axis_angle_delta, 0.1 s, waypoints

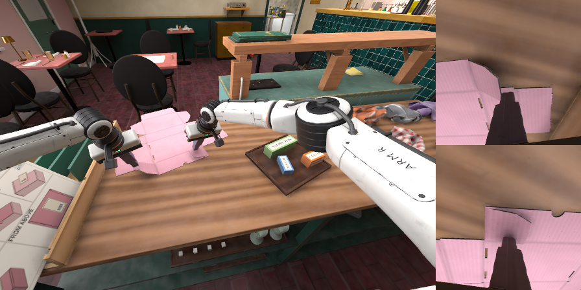R 694 -31 25, 39 25 -89, -29 95 14, 0. L 622 207 52, 35 0 -93, -30 95 -11, 0. Base. Head -12 42. Camera 151 -17 517, 73 -16 -67, -21 -98 0

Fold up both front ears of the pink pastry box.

right position: 0.0 0.0 -0.1; rotation: -0.95 0.26 0.15 0.8
left position: 1.7 -6.5 1.0; rotation: -0.94 -0.32 -0.12 1.4; gripper: 0.0
base: 0.1 0.0 0.0
head: 0.2 -0.2
